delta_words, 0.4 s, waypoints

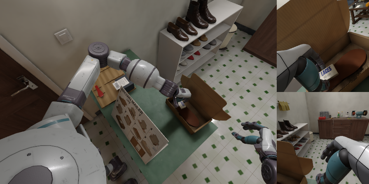R 468 706 167, -25 82 52, 84 -8 53, 50, tips 21 23 153, 30 93 154, 6 93 154. L 238 852 409, 0 100 0, -93 0 -36, 35, tips 22 -28 153, 30 -83 154, 6 -83 154. Base. Camera 1735, -6 86 51, 100 7 0

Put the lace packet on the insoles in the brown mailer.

R left 1 close 1t500500500i500499500m500500499 L right 5 down 41 away 4 tipaway 0 close 15t501486497i500509498m500505499 B500500500
